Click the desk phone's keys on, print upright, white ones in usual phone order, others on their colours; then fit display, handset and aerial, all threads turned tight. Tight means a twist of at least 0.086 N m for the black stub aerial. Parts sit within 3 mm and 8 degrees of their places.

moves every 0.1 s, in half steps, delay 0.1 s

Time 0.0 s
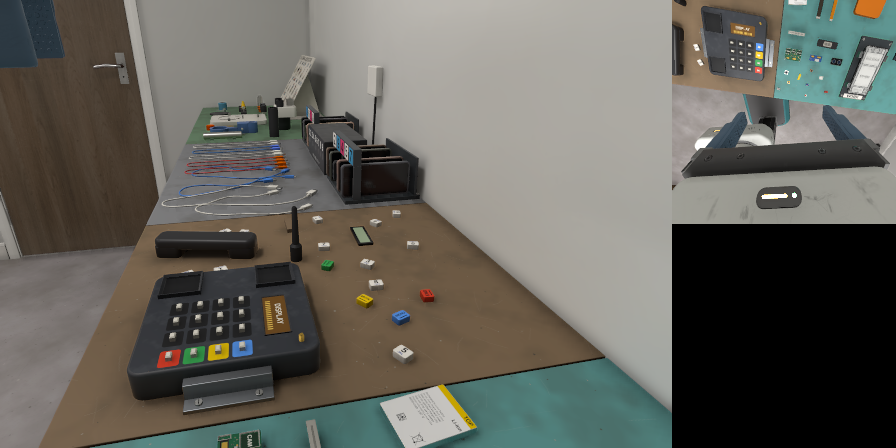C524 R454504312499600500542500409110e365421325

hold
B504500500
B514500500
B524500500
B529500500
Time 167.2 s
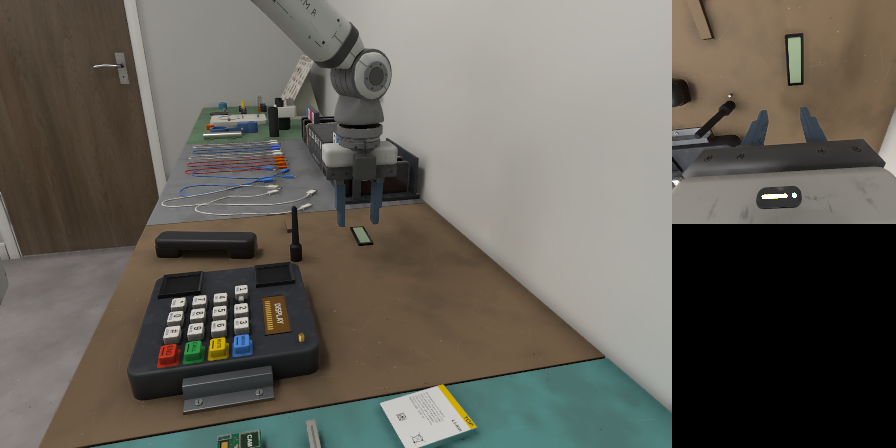C524 R507573416500600499598501517046e442465376

R510528559
R505526534
R503520516
R501512504500500500500
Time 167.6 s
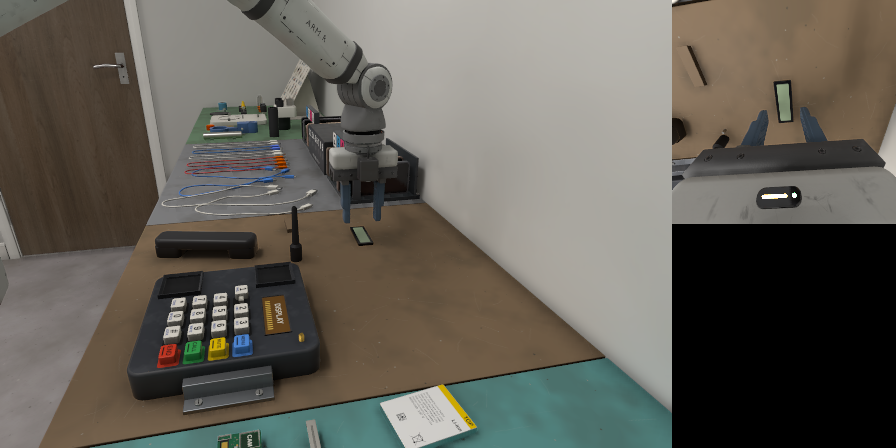C524 R509578427500600500599500516046e444472381

hold
hold
hold
hold
R500512500
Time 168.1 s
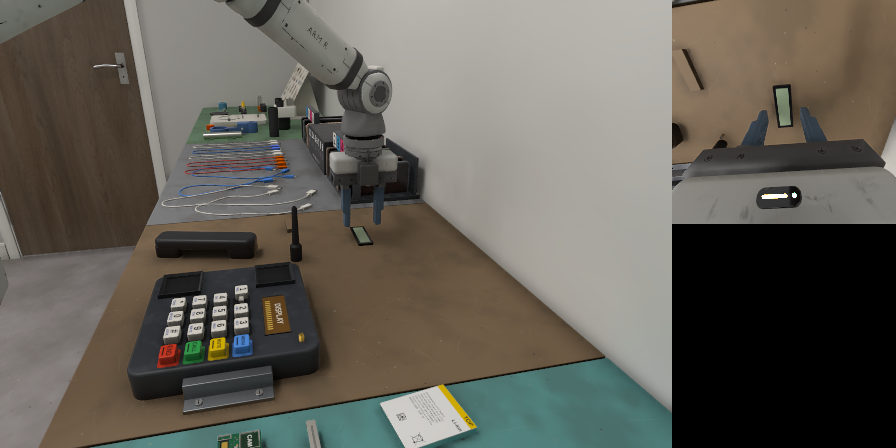C524 R509579427500600500599500516046e444472381

R500526500
R500530500
R498522499
R499512497
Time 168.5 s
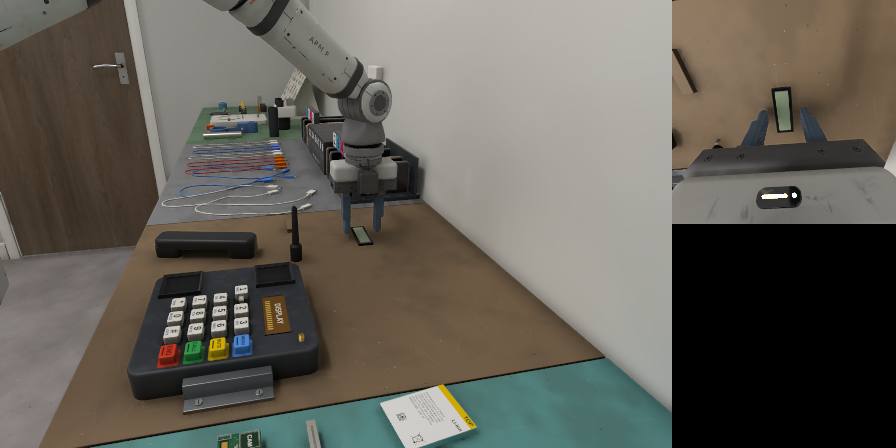C524 R509584427500600500599500516046e445475382

hold
hold
R500498500500500500478
hold
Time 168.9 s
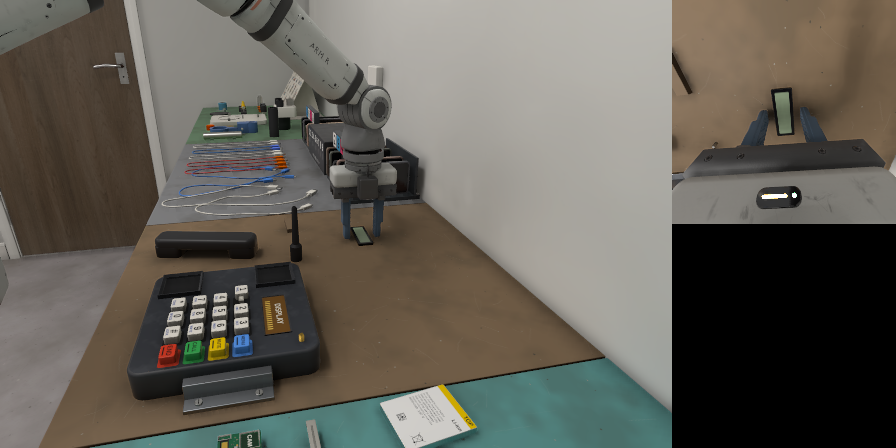C524 R509585427500600500599500516046e446476382

hold
hold
hold
hold
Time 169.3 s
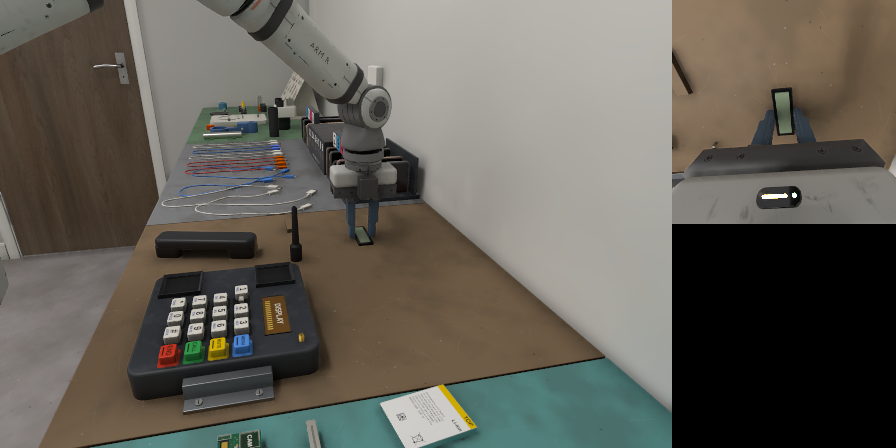C524 R509585427500600500599500516027e446476382

hold
R500500500500500500495
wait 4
R498488499
R499472496
R499456480
R499448457
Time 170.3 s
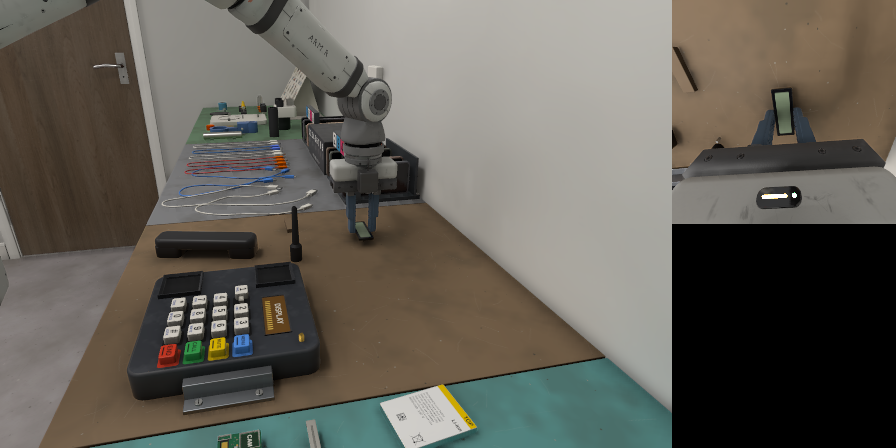C524 R509581426500600500599500517027e445474382

R496448424500498500500
R491456395
R484470379
R477482375
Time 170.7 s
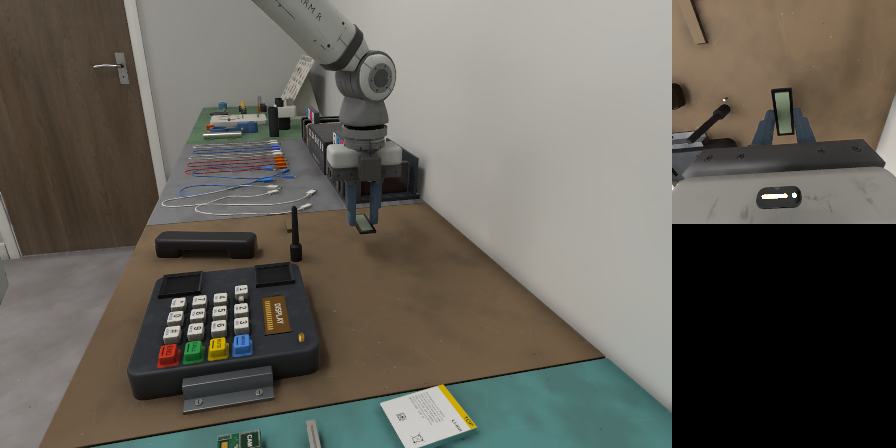C524 R507571405500600501598500517027e441458368

R467492375
R453496377498498499500
R440498383
R431500392
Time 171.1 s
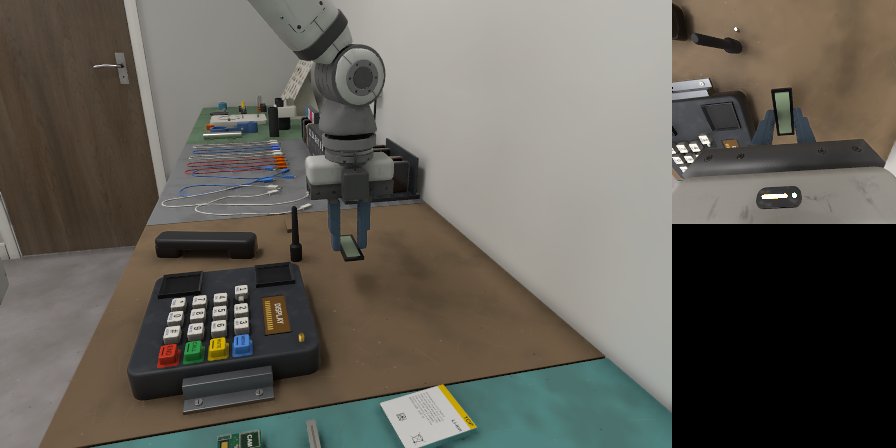C524 R498570379501600500598499518027e435446355

R427504403499498502500
R428506417
R437508433
R449508447
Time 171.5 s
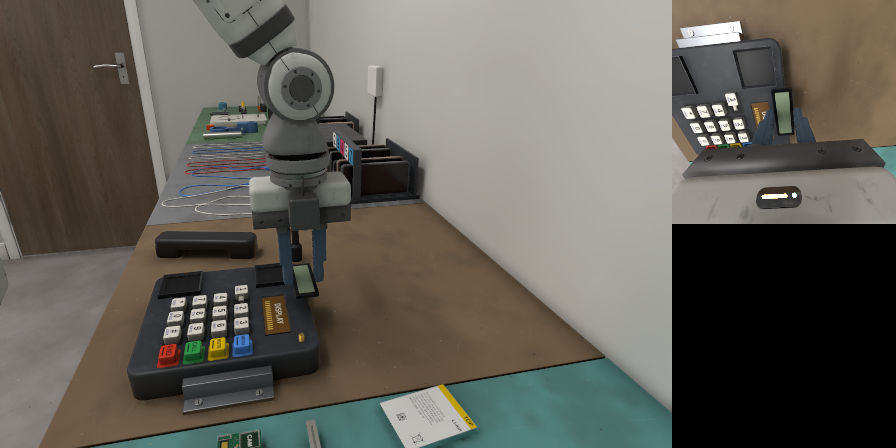C524 R484571362500600501598500519027e429440347

R465510466
R482508481
R492506493
hold
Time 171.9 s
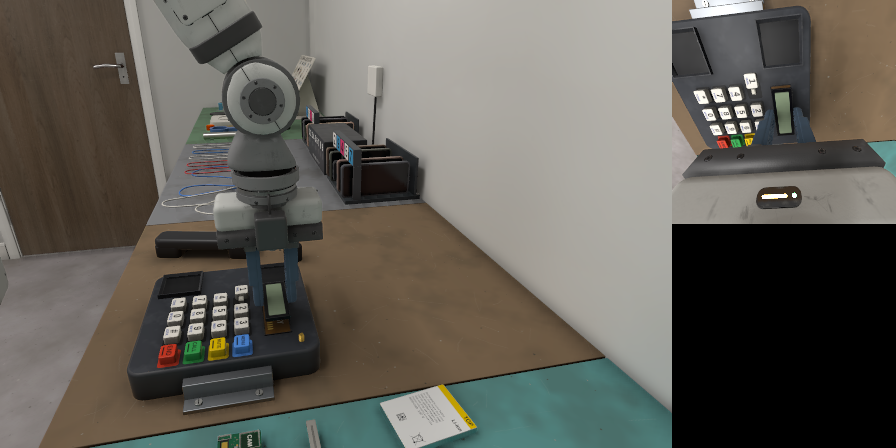C524 R478573355500600500598500519027e426437343

R500500500500498500500
hold
hold
R500508500
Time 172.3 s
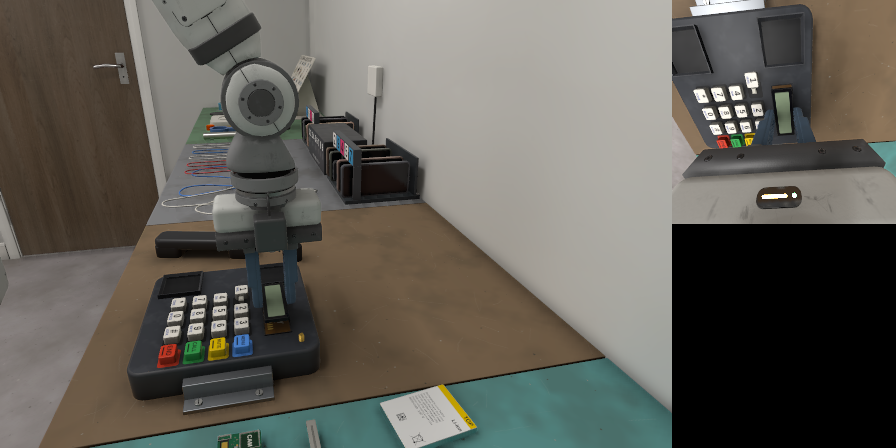C524 R478573355500600500598500520027e426437343

R500514500
R500514500
R500512500
R500510500
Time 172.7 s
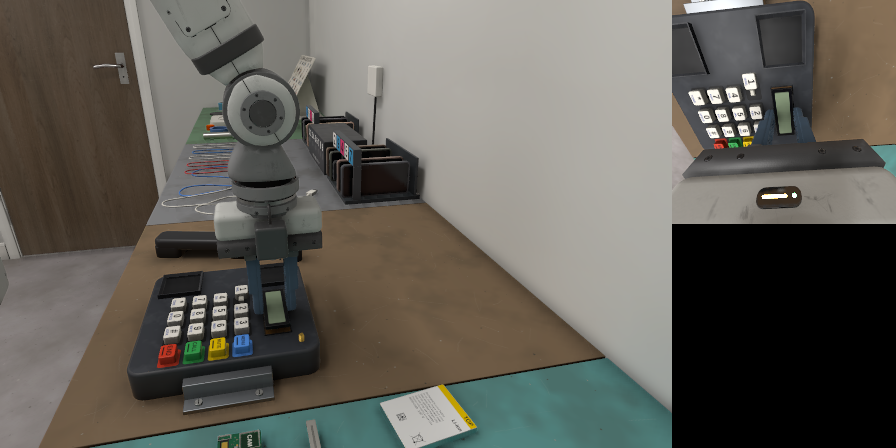C524 R478576355500600500598500520027e428439344

R500506500
R500502500
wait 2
R500502500500500500510
R500502500500500500505
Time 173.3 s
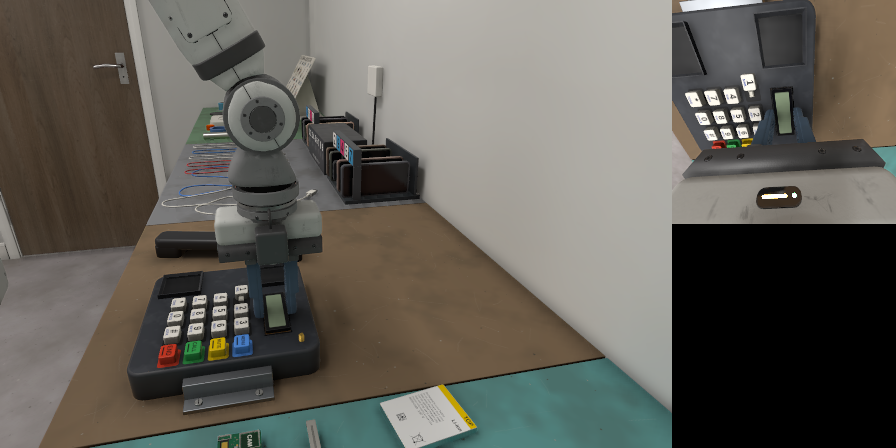C524 R478576355500600500598500520027e429439344

hold
hold
R500496500
R500488500
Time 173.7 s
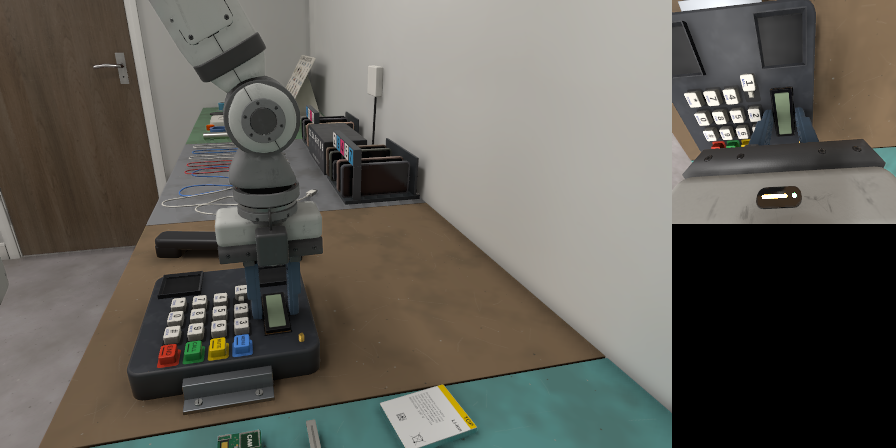C524 R478577355500600500598500520032e429440344

R500486500500500500483
hold
hold
hold
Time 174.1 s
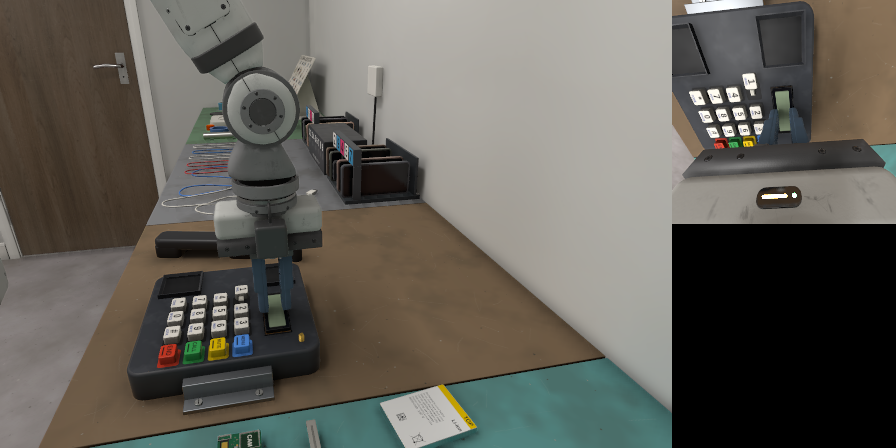C524 R478575355500600500598500520015e428439344

R500502500
R500508500
R500514500
R500516500
R500520500
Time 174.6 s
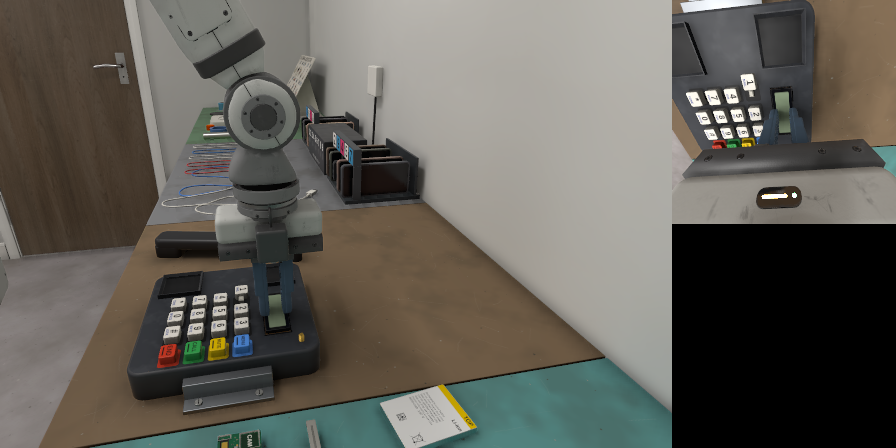C524 R478576355500600500598500520015e429439344

R500526500
R500530500
hold
R500524500
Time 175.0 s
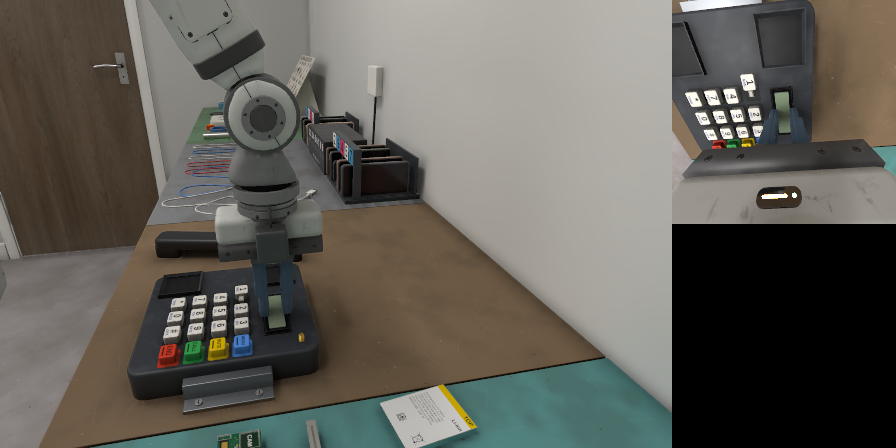C524 R478576355500600500598500520015e430440344

R498510499
R498504499
R498502499
hold
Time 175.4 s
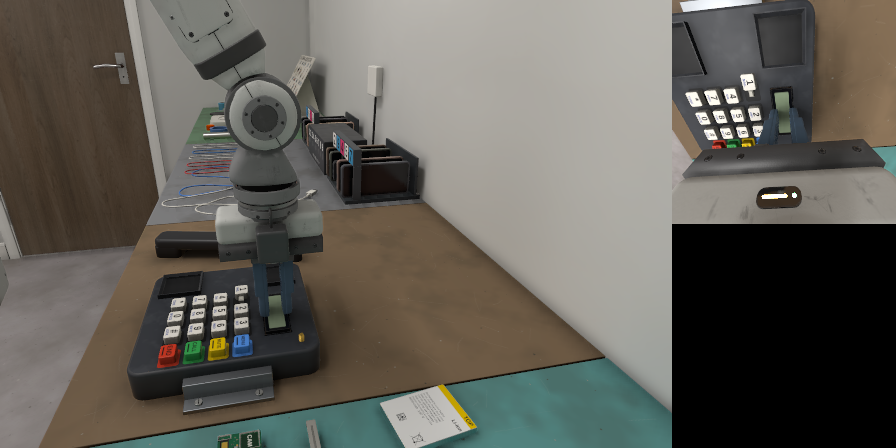C524 R478576355500600500598500520015e429439344

hold
R499490502
R500478506500506500513
R504472518500532500500
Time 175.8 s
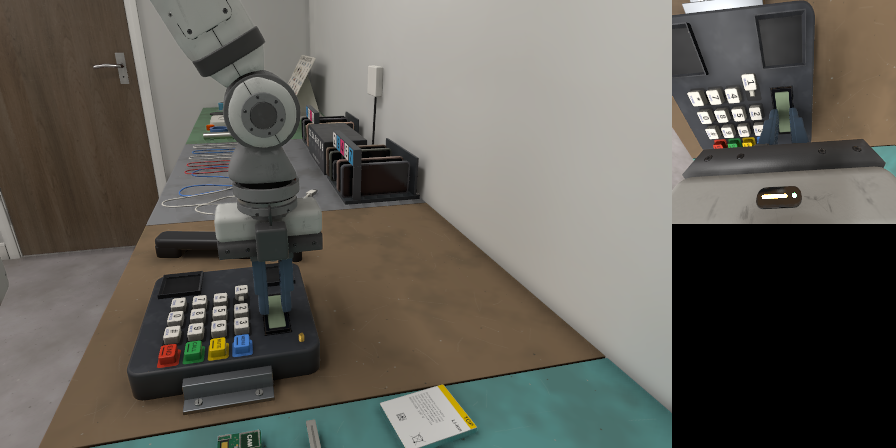C524 R478574356500600500598500518015e427438344

R507474534500560500500
R504480555500582500500
R494486564500596500500
R467494543500604500500
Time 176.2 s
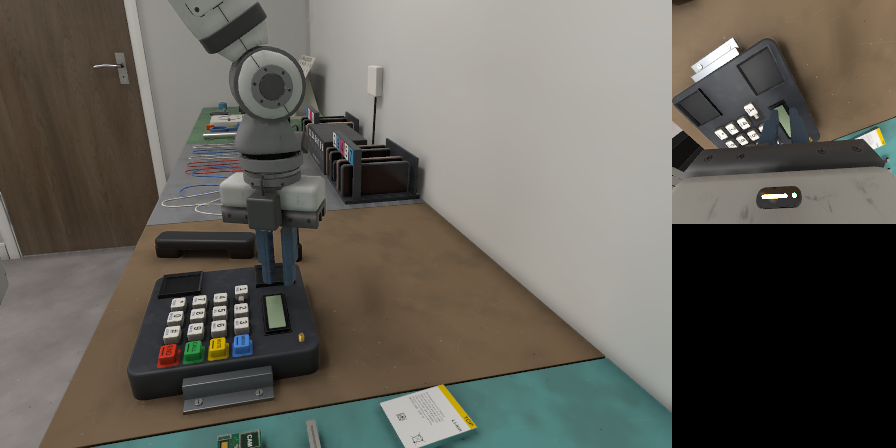C524 R479570364500600500596500472018e425437347

R447500513502606501500
R443506492503606499500
R456508486502600501500
R474510490502574501500
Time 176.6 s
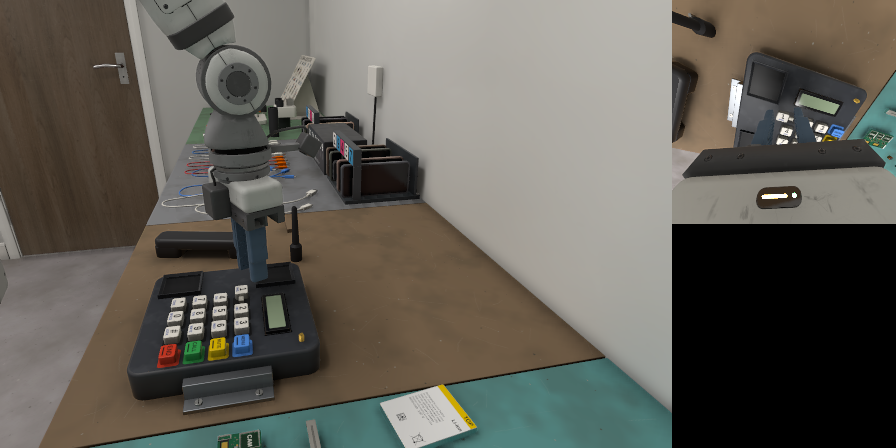C524 R468570367501600500548500413028e420435349

R488510493500546500500
R492506497499520502500
R498502499500506500500
hold
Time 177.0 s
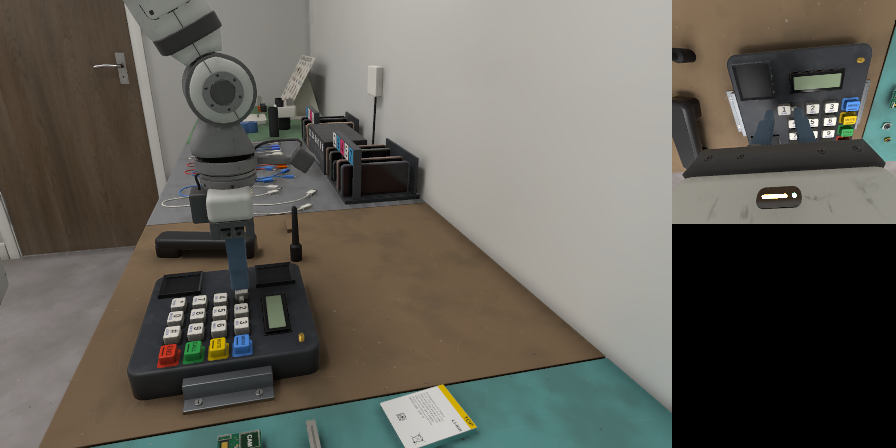C524 R466572366500600500520500402028e419434349

hold
R500510500
R500518500
R500518500499502502500
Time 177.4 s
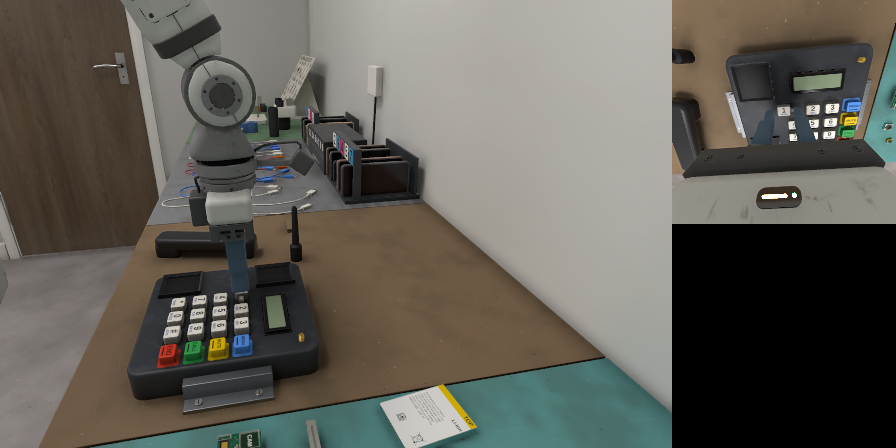C524 R466574366500600500520500402028e421435349

R500514500
R500508500500500500500
hold
hold
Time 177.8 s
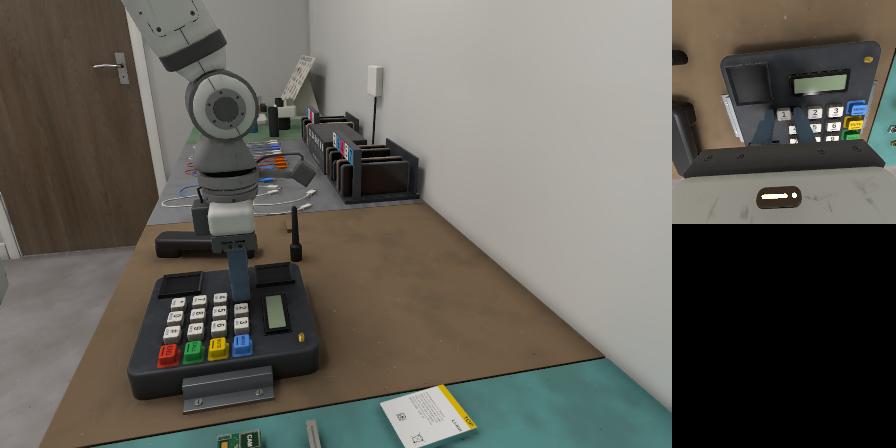C524 R466576366500600500520500402028e422436350

R500500500500500500488
R500500500
hold
hold
hold
